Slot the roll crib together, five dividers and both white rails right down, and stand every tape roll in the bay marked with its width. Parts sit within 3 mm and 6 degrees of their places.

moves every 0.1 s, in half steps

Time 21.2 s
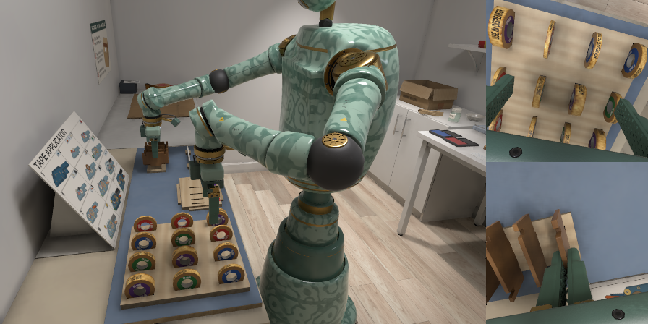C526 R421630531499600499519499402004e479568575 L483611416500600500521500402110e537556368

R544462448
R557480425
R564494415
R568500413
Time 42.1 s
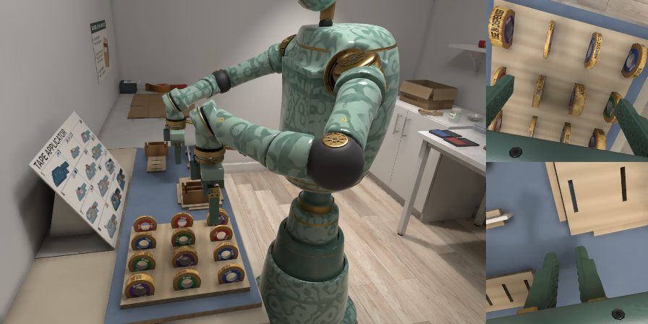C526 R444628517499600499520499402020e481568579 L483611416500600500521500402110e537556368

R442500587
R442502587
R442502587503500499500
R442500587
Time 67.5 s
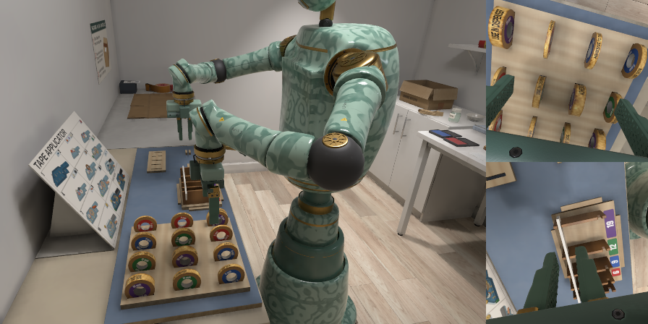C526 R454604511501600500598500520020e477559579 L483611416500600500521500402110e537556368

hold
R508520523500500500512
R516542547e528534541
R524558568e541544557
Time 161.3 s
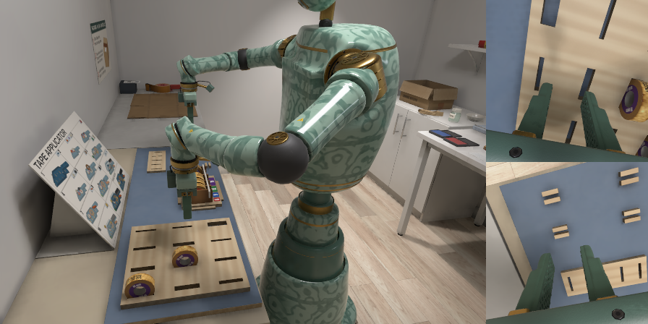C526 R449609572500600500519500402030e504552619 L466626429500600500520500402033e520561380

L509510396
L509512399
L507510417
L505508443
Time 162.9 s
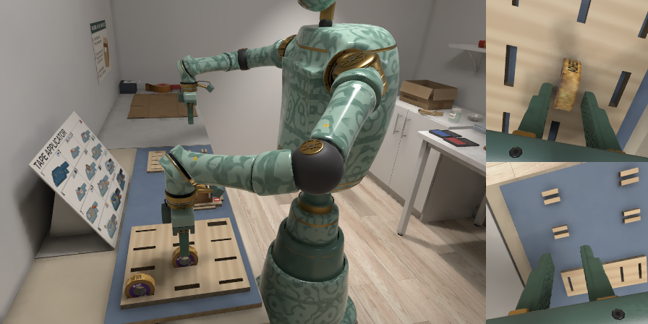C526 R449609572500600500519500402030e504552619 L468633404501600501519500402033e531561372

L502498501500498500483
hold
hold
hold
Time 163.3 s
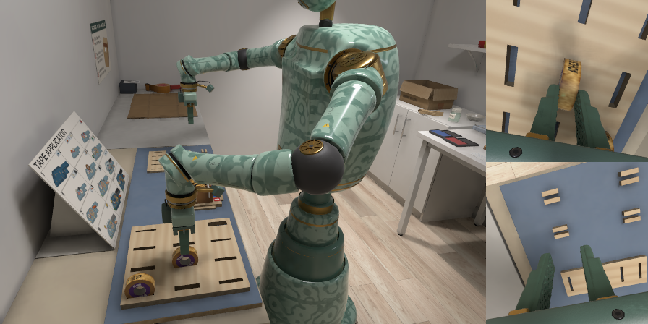C526 R449609572500600500519500402030e504552619 L468632404501600501520500402019e531561372

hold
L500500500500500500497
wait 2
L500470500
L500438500
L500414507
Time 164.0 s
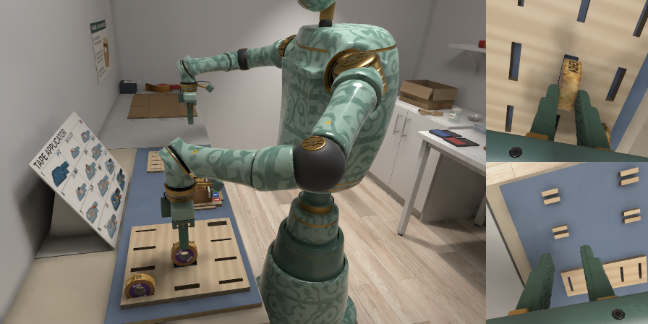C526 R449609572500600500519500402030e504552619 L468626404500600500520500402019e531558371

L501410520
L497430554
L495460589
L492484609
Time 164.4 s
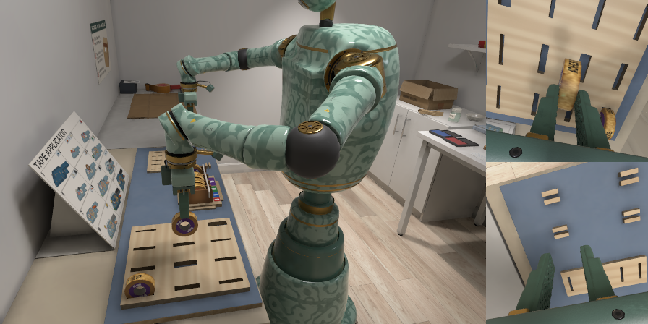C526 R450609572500600500519500402030e504552619 L468612415501600500520500402019e526553372

L492494614
L492498616
L493498615
L492498614
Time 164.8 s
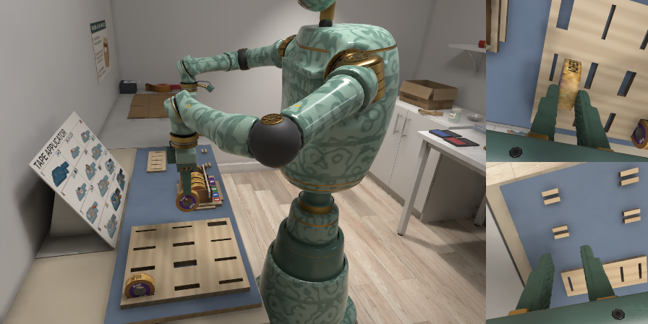C526 R449609572500600500519500402030e504552619 L466611439501600500520500402019e512553384

L492500614
L493500615e445508579
L493498615e449508584
L493498615e453504589
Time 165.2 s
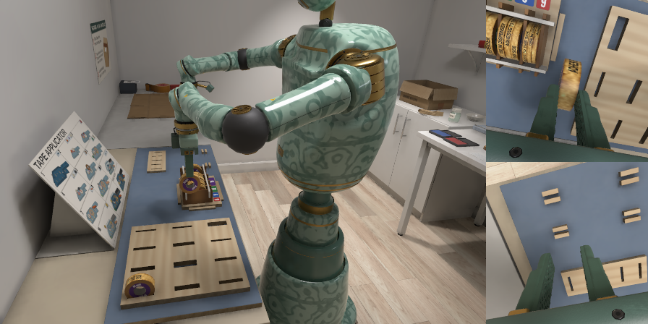C526 R449609572500600500519500402030e504552619 L465612461501600500520500402019e500554401

L493498612e459500594
L493498612e467500596
L492498614501500503500e473500603
L493500612
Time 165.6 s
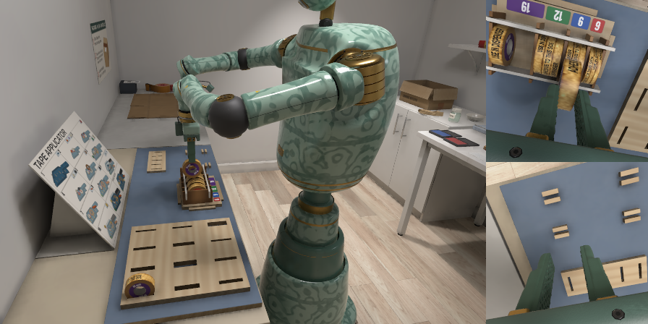C526 R449609572500600500519500402030e504552619 L463612488501600500520499402019e493554422

L493498605
L495502577
L497506547
L499506519
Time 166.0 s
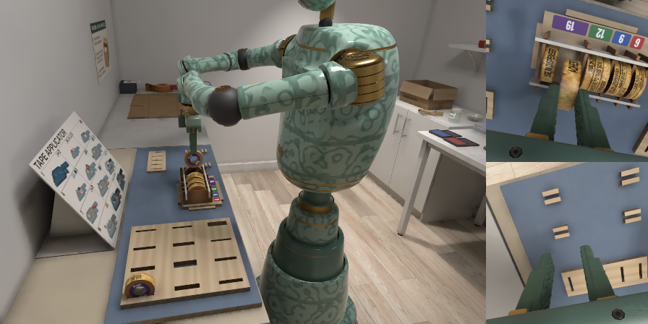C526 R449609572500600500519500402030e504552619 L462612505501600500520500402019e491554439

L499502504
hold
hold
hold
L501506498
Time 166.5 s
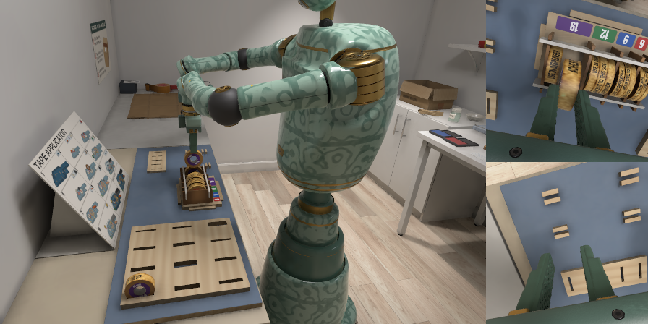C526 R449609572500600500519500402030e504552619 L462613506501600500520500402019e491554440

L501518498
L501534498
L500548500
L501552503502500501500
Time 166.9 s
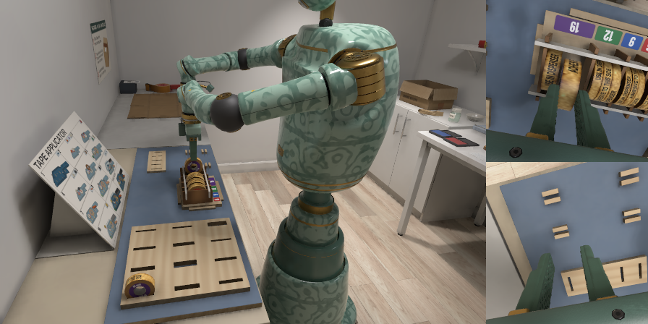C526 R449609572500600500519500402030e504552619 L462620506501600500520500402019e492559440

L501548503
L501534503
L502520501
L502510501
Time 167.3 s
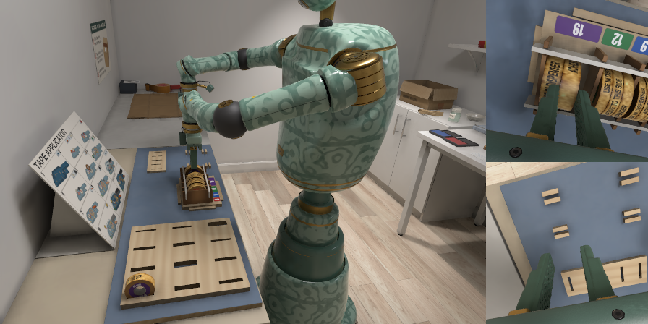C526 R449609572500600500519500402030e504552619 L462628507500600501520501402019e494563442

L500504500
hold
hold
hold
L501500498500500500510
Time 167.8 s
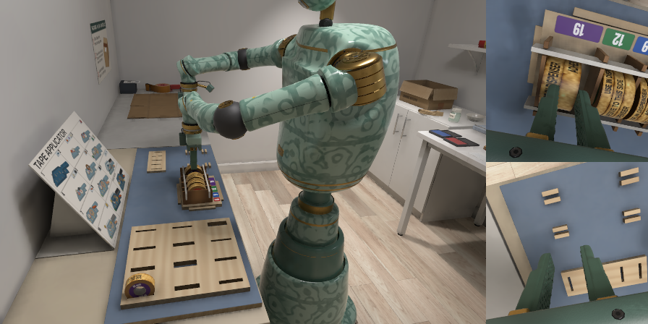C526 R449609572500600500519500402030e504552619 L462628507500600501520501402019e494564442

L501500498500500500504
hold
hold
L500490490500500500510
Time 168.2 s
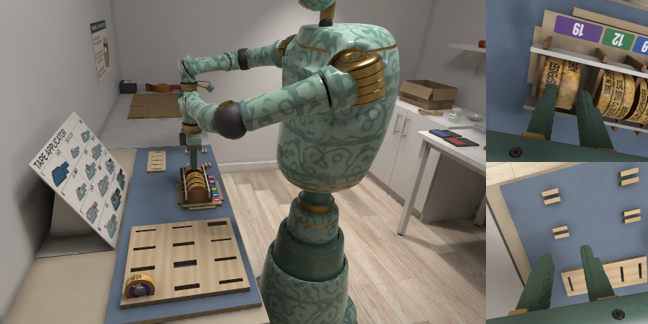C526 R449609572500600500519500402030e504552619 L462628507500600501520501402025e494564442

L497476473
L494474445
L493486415
L491498394
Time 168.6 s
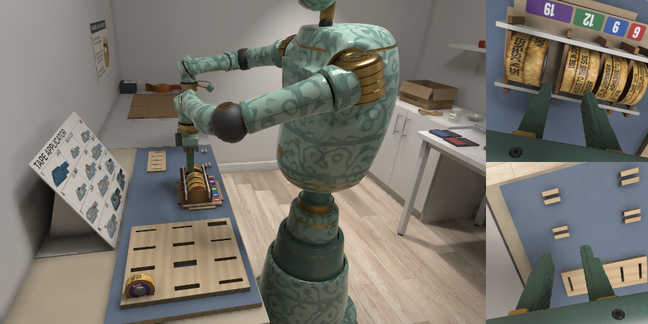C526 R449609572500600500519500402030e504552619 L461624496500600501520501402033e494562430

L489500390
L489500390e522504413
L489500390e527504419
L490502388e529500423
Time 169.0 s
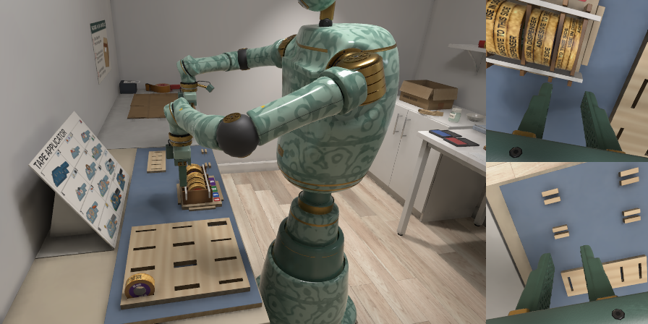C526 R449609572500600500519500402030e504552619 L457625469500600501520501402033e498562411

L490500388498500499500e531496427
L491502389
L489500393
L489500390
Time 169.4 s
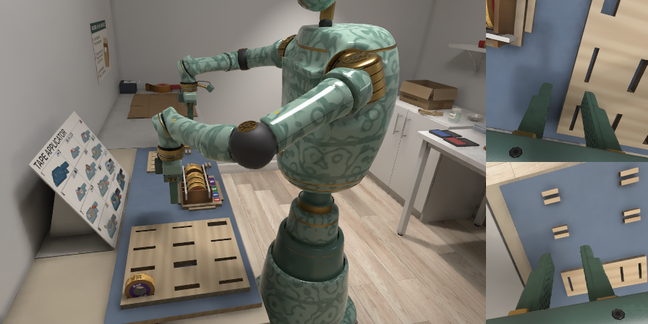C526 R449609572500600500519500402030e504552619 L455625448500600501520501402033e505561396

L489500390
L489502390
L489502390
L490500391
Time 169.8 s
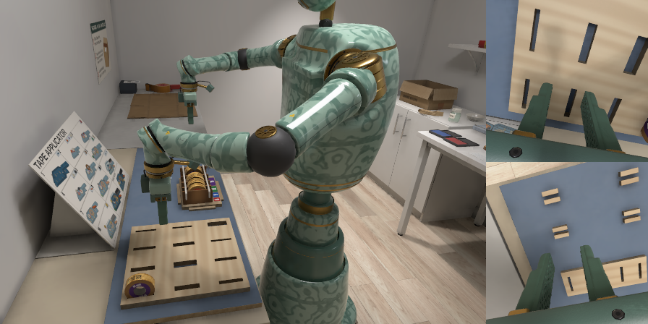C526 R449609572500600500519500402030e504552619 L452625422500600501520501402033e513560386

L490500391
L489502390
L489504390
L489508393
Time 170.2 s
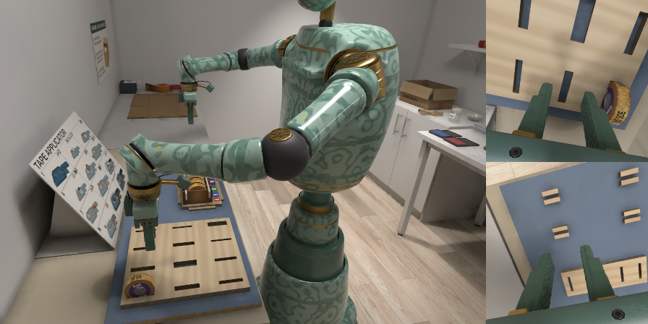C526 R449609572500600500519500402030e504552619 L449626398501600501520501402033e518559381

L490512396
L493512412
L493508439
L497504466
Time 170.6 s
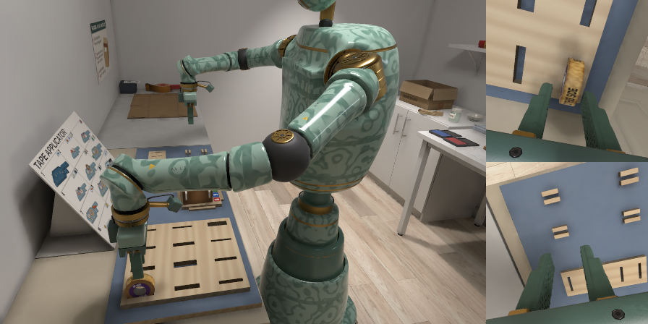C526 R449609572500600500519500402030e504552619 L447629382501600501520501402033e518559380

hold
hold
hold
L500508500498502499500
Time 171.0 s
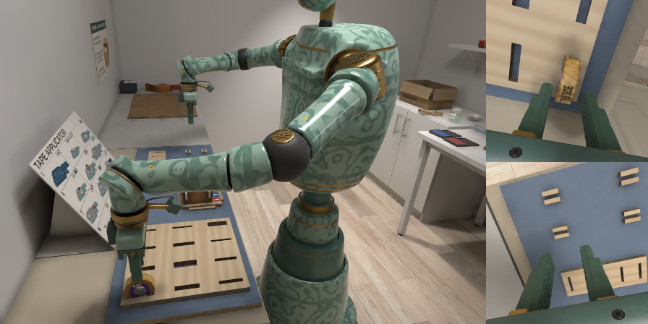C526 R449609572500600500519500402030e504552619 L447629381500600501520500402033e518559381

L500516500
L500518500
L500512500499500502500
hold
